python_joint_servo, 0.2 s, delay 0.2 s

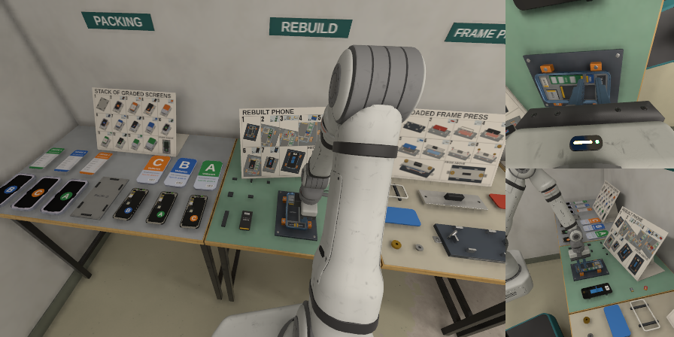R joints 16 28 131 -1 15 -89, 453 -112 52, 8 -3 -100, -96 27 -9, 20. Torso joints 503. Base. Camera 5 138 739, 72 -11 -69, -14 -99 0
arm.servo_j([0.275, 0.494, 2.289, -0.016, 0.270, -1.560])
arm.gripper.move(0.020)
torso.move(0.503)
base.move(0.000, 0.000, 0.000)

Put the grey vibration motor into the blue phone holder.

arm.servo_j([0.382, 0.549, 2.150, 0.101, 0.372, -1.766])
